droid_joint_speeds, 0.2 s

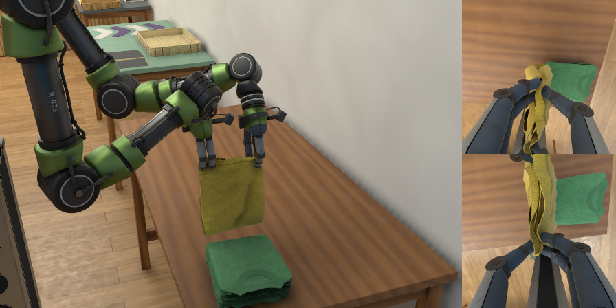R joints -18 -5 121 38 -93 120, 420 -40 277, 9 5 -99, -6 -100 -5, 3, tips 0 -11 146, 12 10 146, -12 8 146. L joints -24 22 86 35 -91 117, 552 -55 268, 3 3 -100, -6 -100 -3, 0, tips 0 11 145, 12 -5 147, -12 -5 147. Torso joints 813. Base. Camera 121 -1208 876, 27 86 -43, 95 -31 -3

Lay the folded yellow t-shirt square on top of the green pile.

[0.01, -0.06, -0.07, 0.16, 0.20, -0.08, 1.00, 0.000, 0.000, 0.000, 0.000, 0.000, 0.000, 0.000, 0.000, 0.000, 0.01, -0.01, -0.05, -0.07, 0.01, -0.04, 1.00, 0.000, 0.000, 0.000, 0.000, 0.000, 0.000, 0.000, 0.000, 0.000, 0.000, 0.000, 0.000, 0.00]
